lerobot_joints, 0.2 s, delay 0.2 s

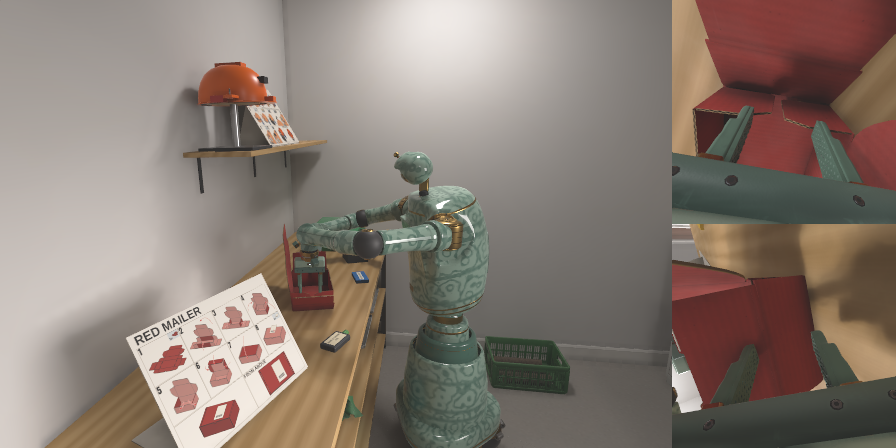R joints 76 51 -71 90 -75 57 7, 583 -146 77, 18 82 -55, 2 -56 -83, 56. L joints 106 28 -96 84 -119 101 115, 577 135 85, 2 -1 -100, 100 -1 2, 62. Torso joints 227. Base. Camera 562 1565 668, -6 -97 -23, -100 7 -3
{"right_j1.pos": 75.9, "right_j2.pos": 50.8, "right_j3.pos": -71.1, "right_j4.pos": 90.1, "right_j5.pos": -75.5, "right_j6.pos": 56.8, "right_j7.pos": 6.6, "right_grip.pos": 51, "left_j1.pos": 105.9, "left_j2.pos": 27.6, "left_j3.pos": -96.3, "left_j4.pos": 84.2, "left_j5.pos": -119.0, "left_j6.pos": 101.3, "left_j7.pos": 114.6, "left_grip.pos": 56, "t1.pos": 226.5, "forward.pos": 0.0, "left.pos": 0.0, "turn_left.pos": 0.0}

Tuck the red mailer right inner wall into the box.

{"right_j1.pos": 82.5, "right_j2.pos": 46.7, "right_j3.pos": -77.3, "right_j4.pos": 92.9, "right_j5.pos": -86.4, "right_j6.pos": 55.8, "right_j7.pos": 19.9, "right_grip.pos": 51, "left_j1.pos": 104.9, "left_j2.pos": 27.5, "left_j3.pos": -96.6, "left_j4.pos": 83.4, "left_j5.pos": -118.9, "left_j6.pos": 100.7, "left_j7.pos": 114.1, "left_grip.pos": 57, "t1.pos": 225.9, "forward.pos": 0.1, "left.pos": 0.0, "turn_left.pos": 0.0}
